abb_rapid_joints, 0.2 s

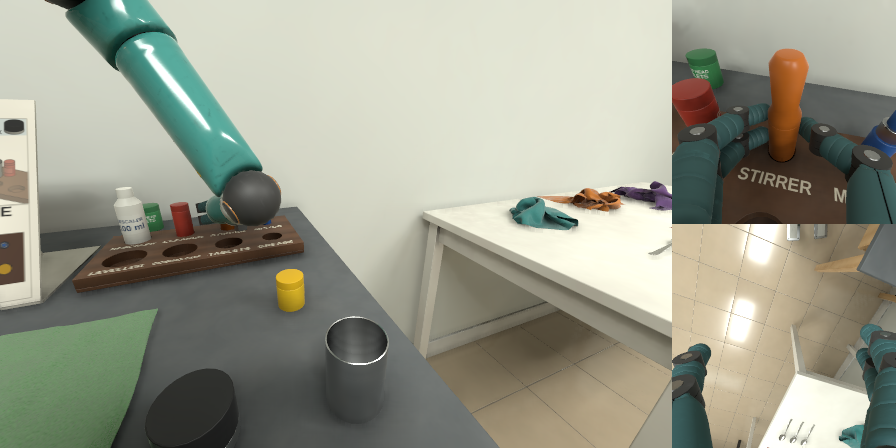R joints 105 66 -53 101 114 -115 -23, 394 -195 1211, 0 0 -100, 0 100 0, 126, tips 0 -75 146, 12 74 147, -12 74 147. L joints 92 78 -133 113 -146 96 66, 371 597 913, 19 93 -33, 98 -20 0, 22, tips 0 20 145, 12 -19 147, -12 -20 147. Torso joints 484. Base. Head 46 21. Camera 173 67 1080, 65 67 -35, 72 -70 0
T_ROB_R: MoveAbsJ [104.5,65.5,-52.7,100.6,114.3,-114.9,-23.3], vmax, fine, tool0;
T_ROB_R: g_MoveTo 126.1;
T_ROB_R: Set_thumb [0.0,-74.9,145.6];
T_ROB_R: Set_index [11.5,73.6,146.7];
T_ROB_R: Set_middle [-11.5,73.6,146.7];
T_ROB_L: MoveAbsJ [92.5,77.8,-132.6,113.1,-145.6,95.7,66.3], vmax, fine, tool0;
T_ROB_L: g_MoveTo 21.9;
T_ROB_L: Set_thumb [0.0,19.8,145.3];
T_ROB_L: Set_index [11.5,-18.7,146.7];
T_ROB_L: Set_middle [-11.5,-19.7,146.7];
Set_torso [484.1];
Set_base [0.0,0.0,0.0];
Set_head [45.8,20.6];

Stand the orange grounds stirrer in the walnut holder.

T_ROB_L: MoveAbsJ [91.9,77.3,-132.5,112.6,-145.6,95.5,66.7], vmax, fine, tool0;
T_ROB_L: g_MoveTo 7.2;
T_ROB_L: Set_thumb [0.0,12.3,142.8];
T_ROB_L: Set_index [11.5,-13.0,145.0];
T_ROB_L: Set_middle [-11.5,-13.9,144.9];
